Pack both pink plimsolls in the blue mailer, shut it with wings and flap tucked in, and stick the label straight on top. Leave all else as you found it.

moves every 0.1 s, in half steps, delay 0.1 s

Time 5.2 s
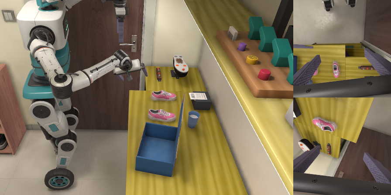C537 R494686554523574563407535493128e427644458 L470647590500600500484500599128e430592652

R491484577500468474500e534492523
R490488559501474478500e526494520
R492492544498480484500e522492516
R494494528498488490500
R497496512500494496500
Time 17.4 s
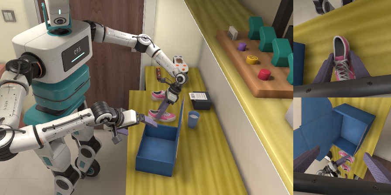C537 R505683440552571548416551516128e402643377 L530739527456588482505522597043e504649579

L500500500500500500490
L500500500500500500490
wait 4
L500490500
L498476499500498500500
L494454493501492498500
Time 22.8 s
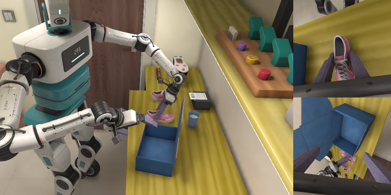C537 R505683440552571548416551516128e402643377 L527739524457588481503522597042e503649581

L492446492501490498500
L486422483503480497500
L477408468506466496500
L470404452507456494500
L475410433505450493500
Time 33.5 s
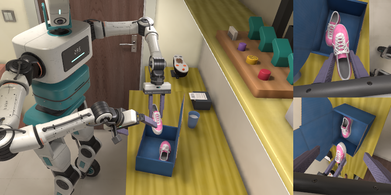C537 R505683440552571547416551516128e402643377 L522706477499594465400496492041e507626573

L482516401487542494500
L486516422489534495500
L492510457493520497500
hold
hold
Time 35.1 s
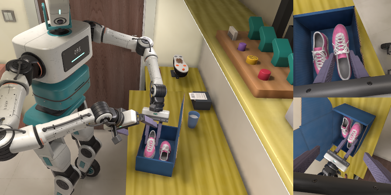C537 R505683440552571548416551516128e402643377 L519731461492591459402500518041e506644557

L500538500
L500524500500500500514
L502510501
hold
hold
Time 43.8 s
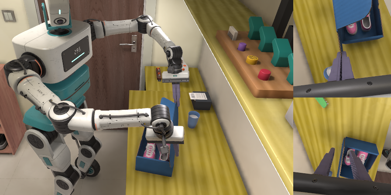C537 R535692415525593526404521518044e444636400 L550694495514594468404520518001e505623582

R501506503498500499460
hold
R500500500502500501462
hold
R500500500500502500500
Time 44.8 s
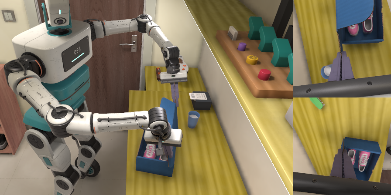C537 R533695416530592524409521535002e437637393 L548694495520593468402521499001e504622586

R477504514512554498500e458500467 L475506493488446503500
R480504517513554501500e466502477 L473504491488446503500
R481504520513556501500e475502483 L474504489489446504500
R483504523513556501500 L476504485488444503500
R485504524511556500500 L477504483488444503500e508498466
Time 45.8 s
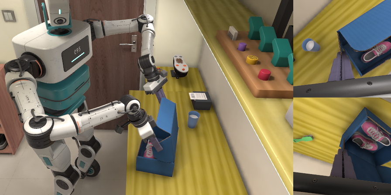C537 R525697426548588502482508598002e427639387 L536697489544588481448508415001e506620575

R500502526512550498500 L491502476489450500500
R497504523509538493500 L489506480489462495500
R491508516506526487500 L486510487491474490500
R487514510501514483500 L485514496494486482500e499504476
R484518506498506480500 L483518499496496479500
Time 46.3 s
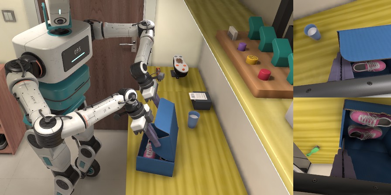C537 R524698432554583488524498597002e430643390 L533698483554584492488498401001e507623561

R483520504496500479500 L484520502497500477500
R483520504496500479500 L483520504497500477500
R483522504496500479500 L484522502497500477500
R485522504496500479500 L486522503497500477500
R488522503496498479500 L486522503497500477500
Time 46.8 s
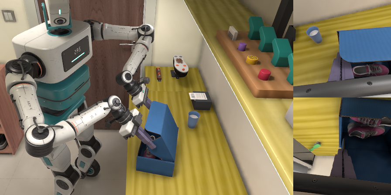C537 R520703433570570485525497597002e423650387 L529703484570571489488497401001e507627557

R488522503495498481500 L488522502496500479500
R490520502496500483500 L489520500497500481500
R492516503497500486500e487518501 L491516501497500486500
R495508502 L496508500499500493500
hold
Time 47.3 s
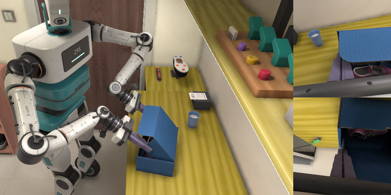C537 R517708434582554482524495597002e417658386 L526708485583554487487495401001e505636549

hold
R499502502499498502514
hold
hold
hold
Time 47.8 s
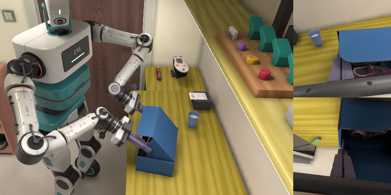C537 R517708434582554483523496597012e417658386 L526708485583555487487495401001e505636549

R500500500
hold
R496496500
R488490503
R472482503
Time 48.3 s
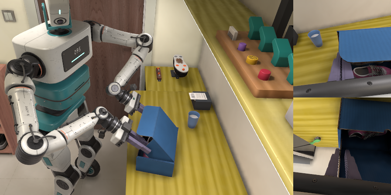C537 R515708434582555483523496597016e416658386 L526708485583555487487495401001e505636549

R459474500497498501500
R454468487489492506540
R456466466477484514540
R456464455467474521540
R455456459459466524532
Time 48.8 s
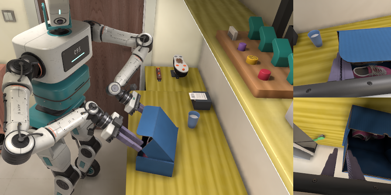C537 R505700430580558484514509599037e409652381 L526708485583555487487495401001e505636550

R460448483457462525500e474428480
R470442515456458527500
R487444545458458528500
R507452564459456526500
R529460574461454525500
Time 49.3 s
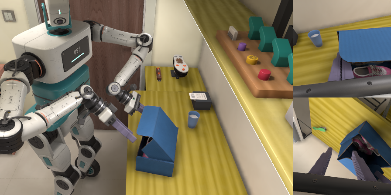C537 R497686432570570487471545584058e407635377 L526708485583555487487495401001e505636549

R544468575461454525500
R554476573463452525500
R562482568466450524500e587450561
R565488561469452522500
R562496553472456519500
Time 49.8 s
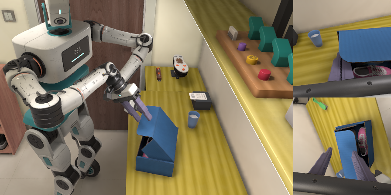C537 R512678453557582489426556538058e438619395 L526708485583555487487495401001e505636549

R551508539478464515500
R534520523485476509500
R517528512494486504500
R505528504
R500522500 L500502500500500500514
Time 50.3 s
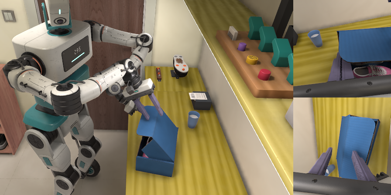C537 R520683460552585491416553515058e445620402 L526708485583555487487495401001e505636549

hold
hold
hold
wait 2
L496496500
L487490501
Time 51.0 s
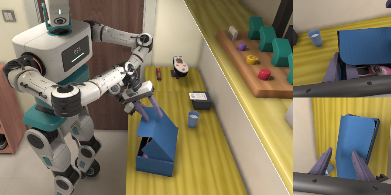C537 R520685460552585491417553516058e445621402 L526709485583555487487495401016e505636549

L474482504e499486491
L462472512e498478488
Re500498500 L466464529e502458501
L482460551500500504500e507444534
L508462567499504513484e512438590
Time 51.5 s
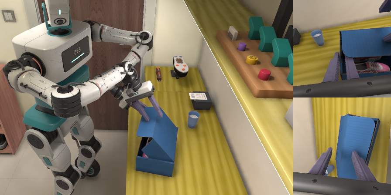C537 R520685459552585491417553516058e445621402 L519703488583555486487495401015e505630548

L535462571497508523500
R497504501 L559470556497510533500
R496506500 L574478525495514541500
R493512501 L579492488494516543500
R488518502 L578508455493516543500
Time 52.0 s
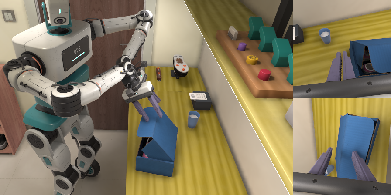C537 R519685460552585491417553515058e445621402 L532694502562575477480487403000e502614587

R486524503 L571522430493516543500e507500475
R484528502 L560530415493516543500
R484526502 L547536405494514539500
R484526502 L537542398496512531500
R484530502 L527548396496508520500
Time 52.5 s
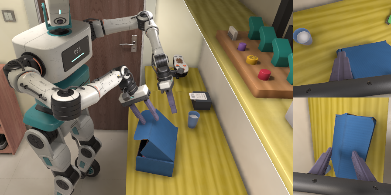C537 R515691460552585491417553515058e445624401 L549700482526590466475472407000e506621569

R487530501 L521550396498504510500
R488526502 L517554400
R491522501 L509556408
R495516502 L502558429
L497558455
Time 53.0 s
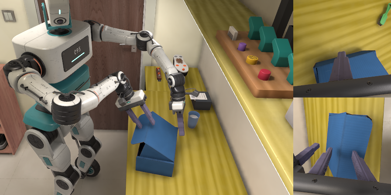C537 R512698461552585491417553516058e445628401 L555713456518591464475469408000e503635540

L492554477
L486540492
R500500500 L483524499
L483512504
L488504503
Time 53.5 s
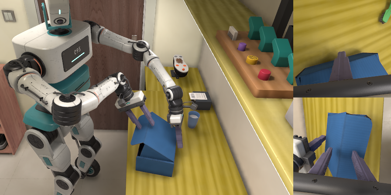C537 R512699461552585491417553516058e445628401 L553723452519591464475469408000e501640538

L493500501
hold
hold
R504504500
R507510499
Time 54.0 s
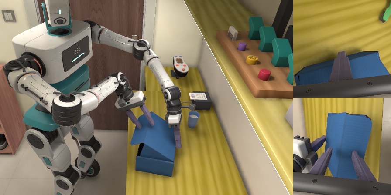C537 R512699461552585491416553516058e445628401 L552723452520591464475469408000e502640538

R510516498
R512518497e503502503
R517518496
R519518495
R518518494
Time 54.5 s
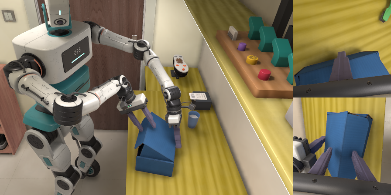C537 R515703460552585491416552516058e446630402 L552723452520591464475469408000e502640539

R515518496
R512520498
R504522500
R502524501499500497500
R500524500
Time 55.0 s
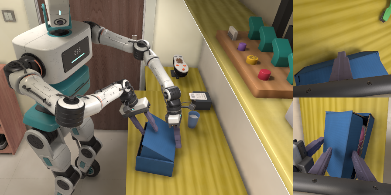C537 R517708460551585491416552516058e446633403 L552723452520591464475469408000e502640539

R500522500
R500518500500500500506
R500512500501500507500 L497500501
R497508501503500514500 L500498504
R496506500504500526500 L511492520
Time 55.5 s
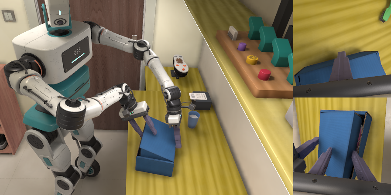C537 R515712460548587491414548516058e447634403 L552723452520591464475469408000e502640539

R493508501507500535500 L524484536
R489512504508500538500 L528474556
R488516503508500538500 L523466573e520466570
R489526504507500535500 L518458586
R492534503506500531500 L513456591
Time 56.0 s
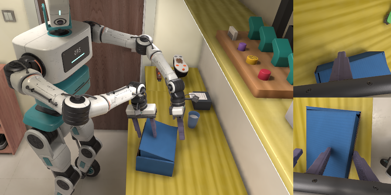C537 R513715460517598497403517518064e452635410 L558716467519591464475469408000e506633555

R494532504504500521500 L511462585
R497522503502500510500 L509468569
R497512501 L503482538
L502494512
R500502500499500502500 L500500500
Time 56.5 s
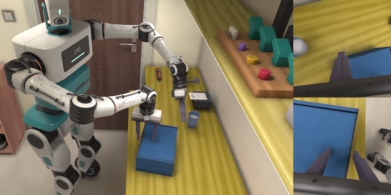C537 R512721461504600500402504518065e453638414 L560708484519591464475469408000e507628569

hold
hold
R501492498 L502494512496496500532
R502478496501500498460 L505488528489488500500
R507464490503500497460 L512482558481478498500
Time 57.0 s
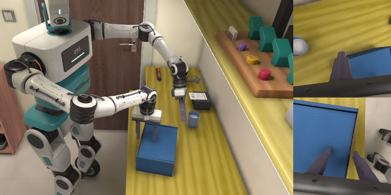C537 R512720461503600499402503518064e453637413 L560707485520591462477467408000e507628574

R511458481505500498460 L516482581475470498500
R515460470508500497460 L520492596470466500500
R521466461511498496465 L519504602467466501500
R523470456512498497500 L520514605464466502500e450520607
R523470456511500496500e481486474 L519520604463466504500
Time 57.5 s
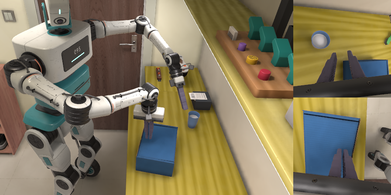C537 R516710455506600506402505518000e450634408 L564705506532580450500447415032e500630598

R523470457511500494500 L519524604461468505500
R524470458511500494500 L518526601461472505500
R521474461511500496500 L518526590465474505500
R519478467508498497500 L514524578470478504500
R516480468508498497500 L514524574472482505500
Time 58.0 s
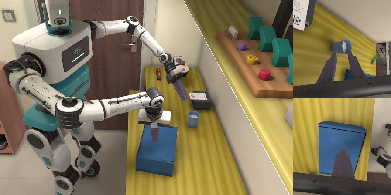C537 R522702442511598517402508518000e446632402 L569712536547559435525420445032e481642622

R517478470508500497500 L513524575469484506500
R517480470508500497500 L512522573467484506500
R517480470508500497500 L513524577466482507500
R515480470508500497500 L515528587462482508500
R512484477506500496500 L517526592460482507500
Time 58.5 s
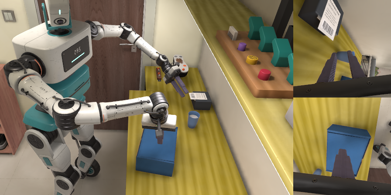C537 R527696434513596525402509518000e445632401 L573718557555542428537410476032e472656625

L514522580465486507500
L509514556474490504500
L504506526
L502500505497498501500
hold
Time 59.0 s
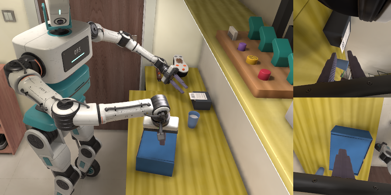C537 R528695432515595526402510518000e444632400 L575722572561527425542409501032e471663622

hold
L507502494
L512502488
L519504480500498500500
L524506473
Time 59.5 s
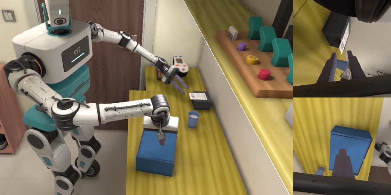C537 R528695432515595526402510518000e444632400 L577723571562527426542409501032e472664620

L525508467
L525508463497506501500
R503502499 L522508464
L515508470
L500502504500502500500
